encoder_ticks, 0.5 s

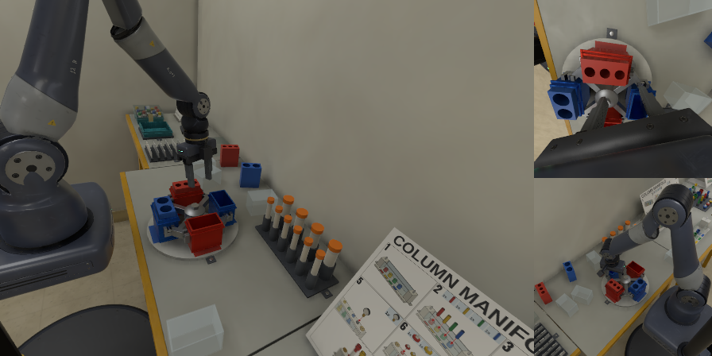R joints -17 30 107 -12 42 91, 420 76 935, 5 -13 -99, 91 41 0, 58. Torso joints 540. Base. Camera 195 -583 1363, 50 70 -50, 85 -50 15
1859,2393,3268,1913,2527,3087,58,540,0,0,2048

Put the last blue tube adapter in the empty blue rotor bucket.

1841,2540,3009,1939,2607,2863,58,540,0,0,2048
